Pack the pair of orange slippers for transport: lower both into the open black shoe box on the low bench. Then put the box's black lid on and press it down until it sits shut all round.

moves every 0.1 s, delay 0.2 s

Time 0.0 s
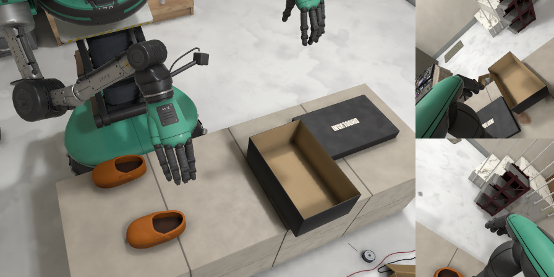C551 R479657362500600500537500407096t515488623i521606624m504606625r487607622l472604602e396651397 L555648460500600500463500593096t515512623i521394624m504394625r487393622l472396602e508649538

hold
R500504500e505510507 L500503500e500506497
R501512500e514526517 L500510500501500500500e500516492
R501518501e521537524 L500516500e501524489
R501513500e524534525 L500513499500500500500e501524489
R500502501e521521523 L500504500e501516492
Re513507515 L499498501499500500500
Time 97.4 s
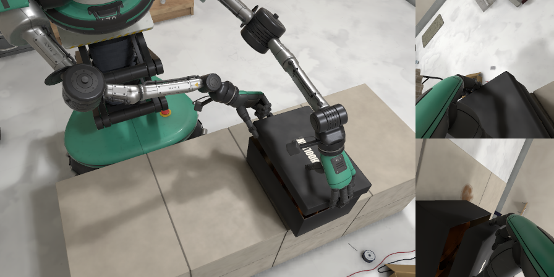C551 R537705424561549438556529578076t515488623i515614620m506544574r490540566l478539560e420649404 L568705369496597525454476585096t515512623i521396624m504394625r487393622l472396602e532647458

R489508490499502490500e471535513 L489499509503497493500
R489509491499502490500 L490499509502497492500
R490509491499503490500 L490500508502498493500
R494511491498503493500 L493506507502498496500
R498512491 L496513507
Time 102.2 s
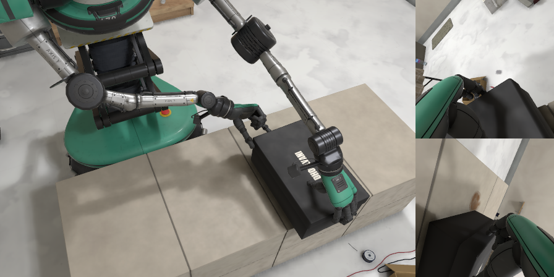C551 R536718426564547439557524578065t515488623i512592626m506544574r490540566l478539560e414664416 L575721362501599516450487585096t514524618i520408627m504399626r487397623l472396602e525648448

R496467499501502501500 L498471508497500499500t500499500
R481469498503507503500i501506498 L495481527495500500500t500506498e522510551
R466471500504512504500 L491493543494500501500t499508498
R459471500505515504500e475509489 L489497551494500502500t500506499
R458471500505515504500e478507491 L487497551494500502500
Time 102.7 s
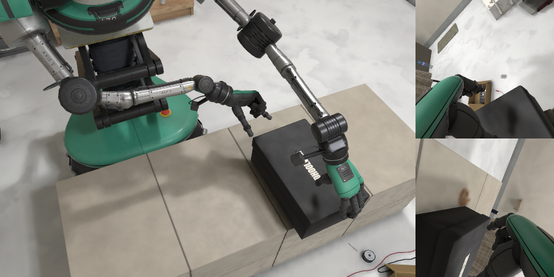C551 R533705426561549437560523577071t515488623i515604624m506544574r490540566l478539560e411662410 L575710364503599511450492586095t515506624i521399626m504394625r488393622l472396602e531650458

R459471499505515504500e480506494 L488500550494500502500t500501500
R459472500505516504500e482508498 L489506546495500502500
R459472500506516503500 L491515537497500502500
R458479499506515503500 L494520525
R458494499505512503500 L497519512
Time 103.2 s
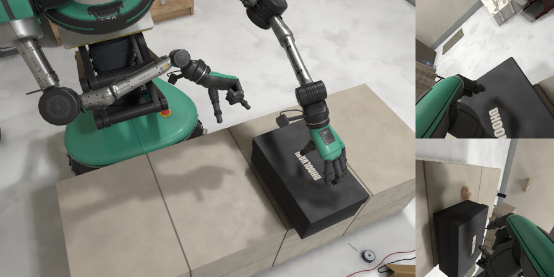C551 R513692426543557430575521563072t515488623i515606624m506544574r490540566l478539560e400666406 L569709386501600502450499586096t515512623i521399626m504394625r488393622l472396602e539648492

R463506499503509502500 L499515504500500500500
R478508500501505501500 L500512501
L500510501
R500501500500501501500 L500513501
L500514502i500495498
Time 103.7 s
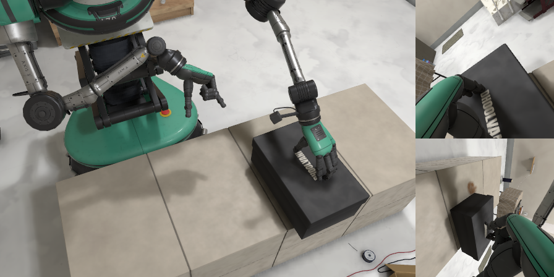C551 R492687425527564428586518548072t515488623i515606624m506544574r490540566l478539560e389671407 L567717395501600499450501587096t515512623i521399626m504394625r488393622l472396602e538648497

Li500494498m500498501
Lt500498501i500493498m500497502
R502501500 Li500493498m500496502
Lt500497501i500498499
Lt500497501i500501500
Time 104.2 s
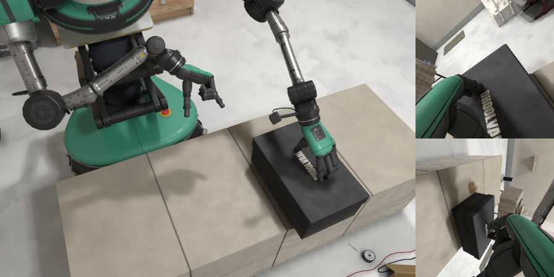C551 R492687425526564428586519548072t515488623i515606624m506544574r490540566l478539560e389671407 L567717394502600497450503586096t515514622i521395624m504396624r488393622l472396602e538649497

Lt500497501m499495501
L499511502t500496501m499494500
L499500502i500497499
L500487502m500494500
L501471501m500495500
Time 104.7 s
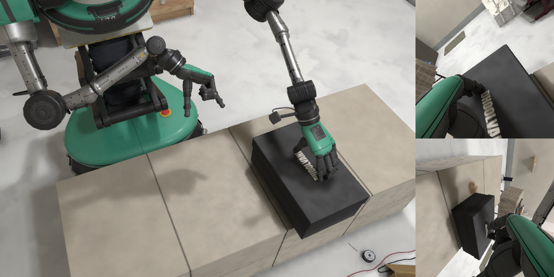C551 R492688425526564428586519548072t515488623i515606624m506544574r490540566l478539560e389671407 L567717394502600497450504586096t515513623i521398625m504396625r488393622l472396602e538649497

L499458503t500501500m500501500
R499499500 L495458513t500502500m500503500e512466516
L491466523m500504500
L489475531500501500500t500501500
L486484534
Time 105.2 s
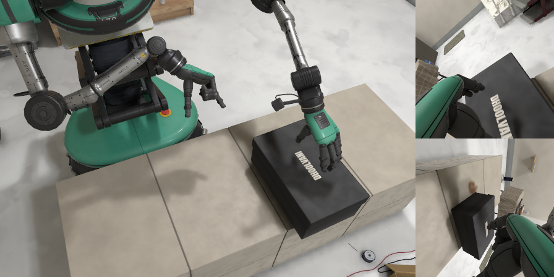C551 R493687425526564428586519548072t515488623i515606624m506544574r490540566l478539560e389671407 L566704397501600500450501586096t515511623i521396625m504391625r488393622l472396602e542640501

L482488535500502500500e508405503
L480488539500502501500e500402496
R499500501 L480486546
R500500501 L480486550501501502500
R500500501 L480486551
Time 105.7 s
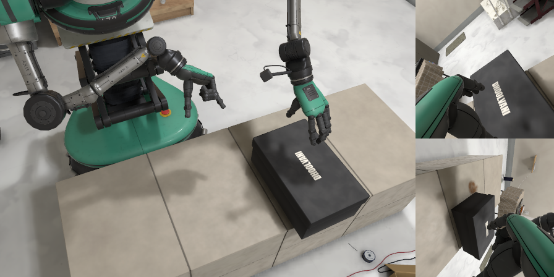C551 R493688425526564428586519548072t515488623i515606624m506544574r490540566l478539560e389670407 L559695413502600499451501587096t515512623i521396625m504394625r488393622l472396602e546602508

L480487550501501501500
L483489541
L489494524
hold
R500500500
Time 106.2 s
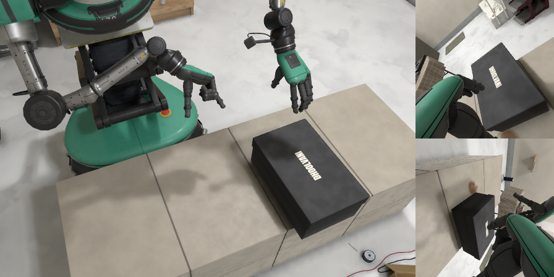C551 R493688425526564428586519548072t515488623i515606624m506544574r490540566l478539560e389670407 L550688437501600499452501588096t515512623i521396625m504394625r488393622l472396602e535579518

hold
hold
hold
hold
hold
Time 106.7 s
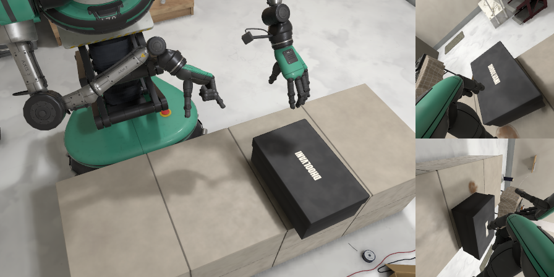C551 R493688425526564428586519548072t515488623i515606624m506544574r490540566l478539560e389670407 L549687439500600500452500588096t515512623i521396625m504394625r488393622l472396602e534578518

hold
hold
hold
hold
hold
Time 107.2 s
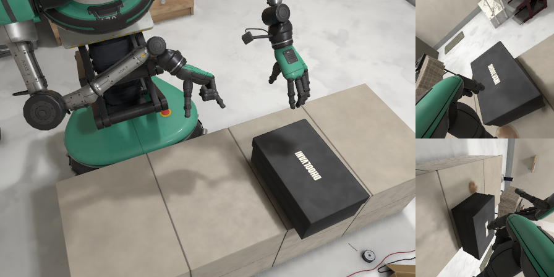C551 R493688425526564428586519548072t515488623i515606624m506544574r490540566l478539560e389670407 L549687439500600500452500588096t515512623i521396625m504394625r488393622l472396602e534578518

hold
hold
hold
hold
hold
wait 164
done
